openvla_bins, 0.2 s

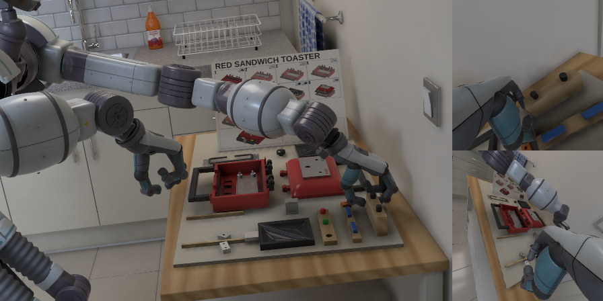R -135 91 1426, 11 93 35, 75 -31 58, 3, tips 24 41 134, 27 75 135, 9 54 93. L 359 135 1610, 13 93 35, -99 12 6, 9, tips 24 -37 134, 26 -79 136, 9 -54 93. Base. Camera 754, -11 -93 -35

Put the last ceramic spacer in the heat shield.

128 128 128 128 128 128 7 128 128 128 128 128 128 128 128 128 128 131 129 128 128 128 18 128 128 128 128 128 128 128 128 128 128 128 128
